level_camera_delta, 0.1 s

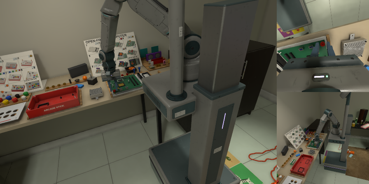R -209 499 873, -1 100 0, -99 -1 -17, 25. Base. Camera 544, -6 52 85, 99 11 0

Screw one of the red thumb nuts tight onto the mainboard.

R500501499500445500500 B500500500
